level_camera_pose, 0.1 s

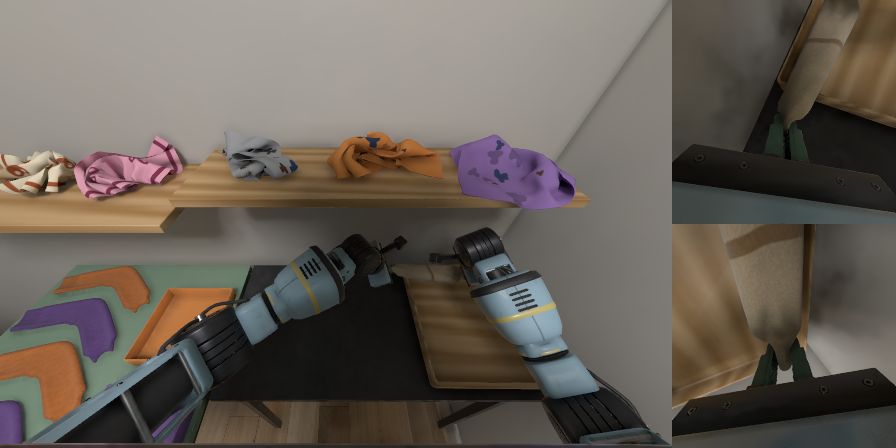R 381 544 394, 35 88 33, -11 -31 95, 18. L 151 545 402, 48 79 38, 20 33 -92, 5. Base. Head 0 42. Camera 620, 0 67 74, 100 0 0
R595636349535588533489469595018 L538636351548579538520533408005 B500500500 E500500

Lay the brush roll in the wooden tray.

R601636349538586534487468594013 L543637351551576540522533408005
